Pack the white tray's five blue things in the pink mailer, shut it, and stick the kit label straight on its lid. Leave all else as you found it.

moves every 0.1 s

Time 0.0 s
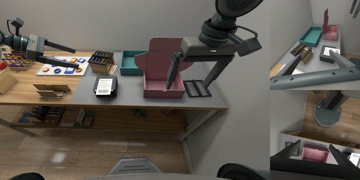C551 R543577319500600500400500497128e608467283 L422582371574558534541501409128e349592284 E498551

R501499499 L501499499
R501498499 L501497499
R501494499e499495502 L501493499e501495501
R501488499e499489502 L501487499e501488501
R501480499e499481502 L501480499e501481501
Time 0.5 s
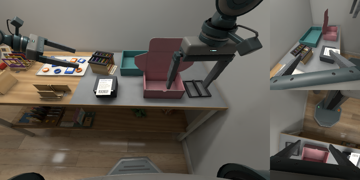C551 R543576319500600500400500497128e608467283 L422581371574558534541501409128e349592284 E498551

R501474499e500476502 L501473499e501475502
R501467499e501473500 L501467499e501471503
R501466499e501472500 L501466499e501469503
R501466499e500471500 L501466499e501469503
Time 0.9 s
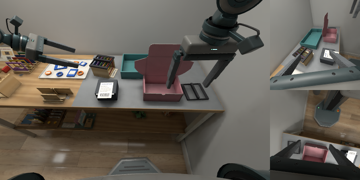C551 R543575319500600500400500497128e608467282 L422580372574558534541501409128e349591284 E498551

R501469499e500471501 L500468498e501470502
R500469499e499471501 L500468499e501471502
R500471499e499472502 L500470499e501472501
R500471499e499472502 L501470499e501472502
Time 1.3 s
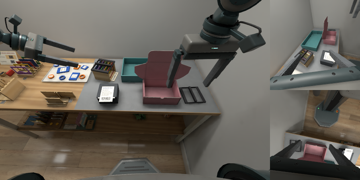C551 R543575319500600500400500497128e608467282 L422580372574558534541501409128e349591285 E498551

R501472498e500473502 L501472499e501473501
R501471498e500473502 L501471499e501472501
R501472498e500473503 L501472499e501473501
R501472499e499472503 L501471498e501472501
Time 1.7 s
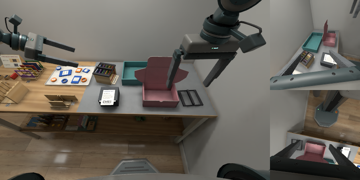C551 R543575319500600500400500497128e609467282 L422580372574558534541501409128e349591284 E498551

R501472499e499472503 L501471498e501472501
R501471499e499472502 L501470499e501472502
R501471499e499472502 L501471499e501472502
R501472499e499472502 L501471499e501472502
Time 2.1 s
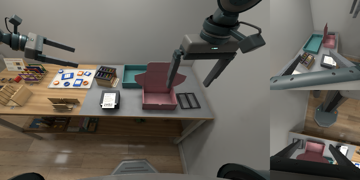C551 R543575319500600500400500497128e609467282 L422580371574558534541501409128e349591284 E498551

R501472499e499472502 L501471499e501473501
R501472499e500473502 L501471499e501472501
R501473499e499473503 L501472499e501473501
R501477499e498474505 L501477499e501475499
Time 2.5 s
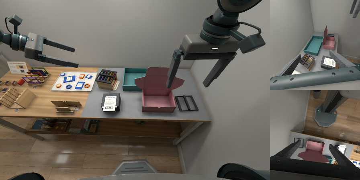C551 R543575319500600500400500497128e608467282 L422580371574558534541501409128e349591284 E498551

R501484499e498479506 L501483498e501482499
hold
hold
hold
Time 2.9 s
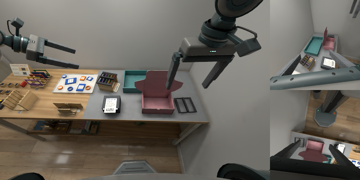C551 R543577319500600500400500497128e608467283 L422582371574558534541501409128e349592284 E498551

hold
B500501498
R501498498 L501498499 B499507491
B497517478
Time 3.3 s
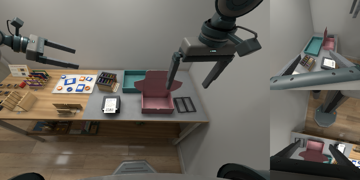C551 R543577319500600500400500497128e607467284 L422581371574558534541501409128e348592282 E498551

B495528463
B495538449
B494547439
B494554430
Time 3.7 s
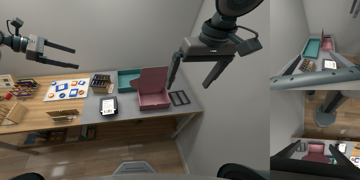C551 R543577319500600500400500497128e609467286 L422581371574558534541501409128e349592281 E498551

B493558425
B494559422
B494558422
B494556425
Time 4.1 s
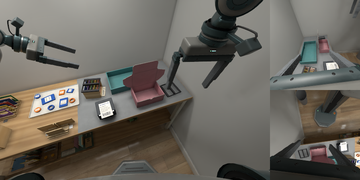C551 R543577319500600500400500497128e609467287 L422582372574558534541501409128e350592281 E498551

B494551432
B494544441
B495535452
B496525466
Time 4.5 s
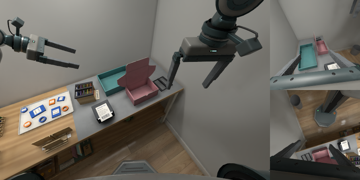C551 R544577319500600500400500497128e610467285 L423582372574558534541501409128e351592283 E498551

B498514480
hold
hold
hold
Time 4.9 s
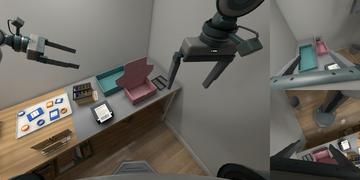C551 R544577319500600500400500497128e608467282 L423582371574558534541501409128e349592284 E498551

hold
hold
hold
hold
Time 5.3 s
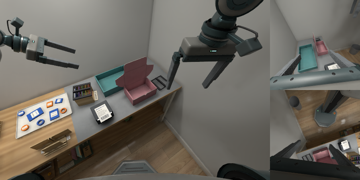C551 R543577319500600500400500497128e608467283 L422582371574558534541501409128e349592284 E498551

hold
hold
hold
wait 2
E507500
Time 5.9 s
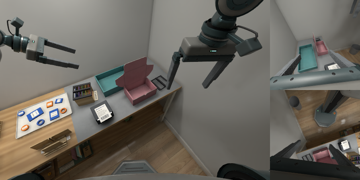C551 R543577319500600500400500497128e608467283 L422582371574558534541501409128e349592284 E498551

E529501
E559501
E582502
E586502
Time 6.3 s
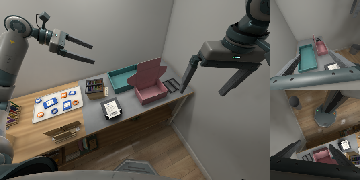C551 R558577309500600500401500515128e615467262 L448581382579558520524501403128e360592309 E508551

E565501
hold
hold
hold
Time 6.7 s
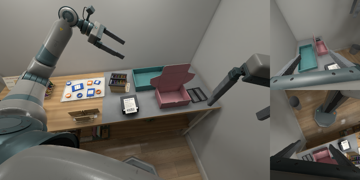C551 R573576293500600500407500536128e618467234 L482581389581558503503501400128e380592337 E521551

hold
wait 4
R502499499
R505498500501502501500
R508498500502503502500
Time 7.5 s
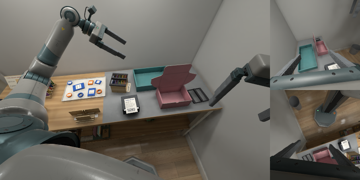C551 R574576293500600500407500538128e619467233 L483581389581558502502501400128e381592337 E521551

R512497501503505502500
R516496501504506503500
R519495502504507504500
R522495502505508505500
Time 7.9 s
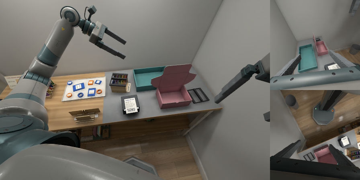C551 R578575294496600504410495543128e623470228 L483581389581558502502501400128e381592337 E521551

R525496502505509505500
R528497502506510506500
R530498501507511507500
R532499500507512508500
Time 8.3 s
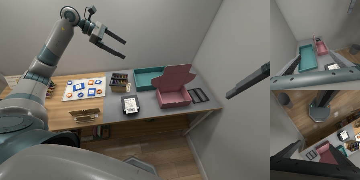C551 R587574295490599511416486552128e630476219 L483581389581558502502501400128e381592337 E521551

R534501499507513509500
R535504499507513509500
R534507498507513510500e526540462
R533510498507513511500
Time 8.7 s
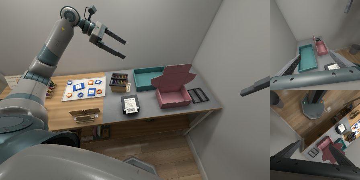C551 R598576295482596521426473562128e639488206 L483581389581558502502501400128e380592338 E521551

R532513497507513512500
R529517497506513513500
R527521497506513513500
R523524498506512514500
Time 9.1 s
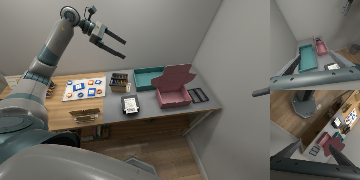C551 R607581295472591531440458569128e647505194 L483581389581558502502501400128e380592338 E521551

R519528499506511514500
R514531500505510515500
R509533502504509515500
R503535504504508515500
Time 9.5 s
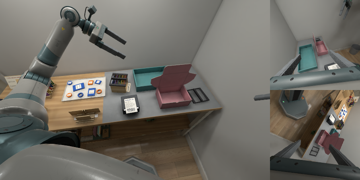C551 R611591295461583539456446572128e653528185 L483581389581558502502501400128e380592338 E521551

R498536506504507515500
R492537508503506515500e502568497
R487537509503504515500e501563500
R483536510502503514500
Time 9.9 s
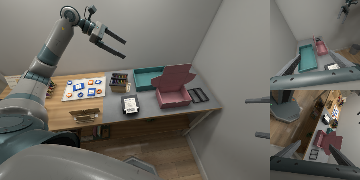C551 R609602298451574545470437572128e654550183 L483581389581558502502501400128e380592338 E521551

R479534512502502514500
R475531514502501513500
R472529515502501512500
R470527515502500512500
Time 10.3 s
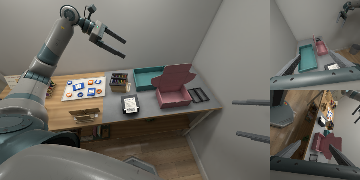C551 R602612303441566547481432571128e653570186 L483580389581558502502501400128e380591338 E521551

R469524515502499511500e490550517
R469521515502499510500
R470517514502498509500
R471515513501498507500
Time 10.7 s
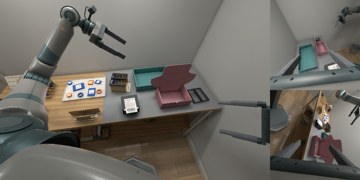C551 R593619308434558547487429569128e650586191 L483581389581558502502501400128e380592338 E521551

R474512511501498506500
R477510509501499505500
R481507508501499505500
R484505506501499504500
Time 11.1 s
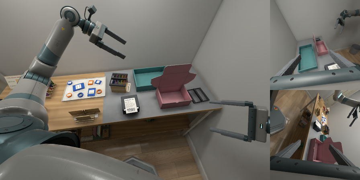C551 R586623311430553547490427568128e647595195 L483581389581558502502501400128e380592338 E521551

R489503504
hold
R497500500
hold
hold
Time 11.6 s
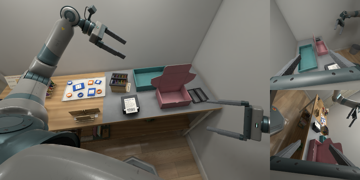C551 R584623312429552547491427568128e646598197 L483581389581558502502501400128e380592338 E521551

R499499499
hold
hold
hold
hold
R499499498
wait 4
R500499499 Le492489499
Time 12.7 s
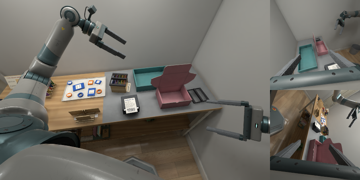C551 R584623312429552547491427568128e646597197 L483581389581558502502501400128e380592338 E521551

Le484478498
Le477469496
Le477466496
Le479466496
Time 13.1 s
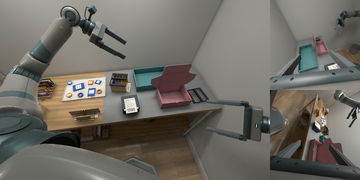C551 R584624312429552547491427568128e646598197 L483581389581558502502501400128e374584337 E521551

Le482467497
Le484468497
Le486470497
Le488469498
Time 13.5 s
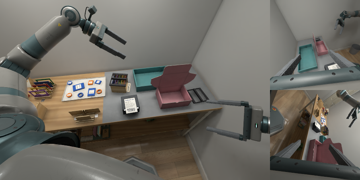C551 R584624312428552547491427568128e646598197 L483582389581558502502501400128e369574335 E521551

hold
Le495485499
hold
hold
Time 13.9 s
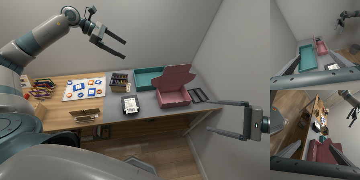C551 R584624312429552547491427568128e646598197 L483582389581558502502501400128e366568335 E521551

hold
hold
L487509501499495501490
L473520504497490501500
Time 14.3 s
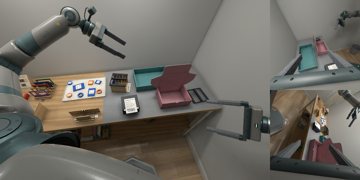C551 R584624312428552547491427568128e646598197 L481583389581559504504501400118e365568334 E521551

L458531506496484502500
L449536508495480503500
L446538508494477504500
L446538509494475504500
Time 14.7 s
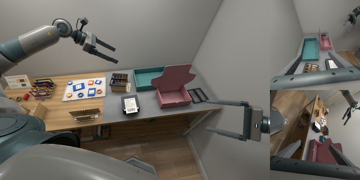C551 R584624312429552547491427568128e646598197 L467594392577561517525495403118e356564323 E521551

L449537508493475504500
L451535508493475504500
L453534507493475504500
L453533507494475504500
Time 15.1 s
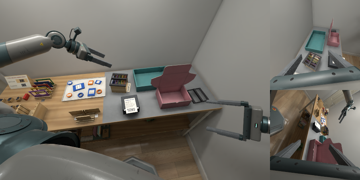C551 R584624312429552547491427568128e646598197 L451605395568566532551490414118e348557313 E521551

L454532506494474504500
L455531506494474504500
L456530506494474504500
L457530506494475504500
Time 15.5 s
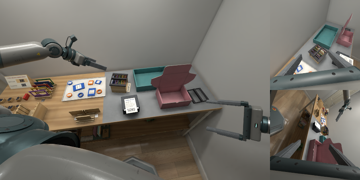C551 R584624312429552547491427568128e646598197 L437616398554571545573487432118e344552307 E521551

L456530506493475505500
L456530506493475504500
L456530505493474504500
L455530504493474504500
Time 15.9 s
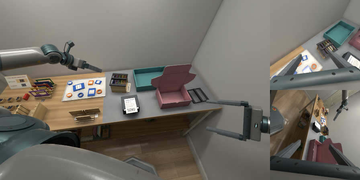C551 R584624312429552547491427568128e646598197 L424625400538577551588487455118e343550305 E521551

L455530504494474504500
L455530504494474504500
L454531504494474505500
L454531503493474505500
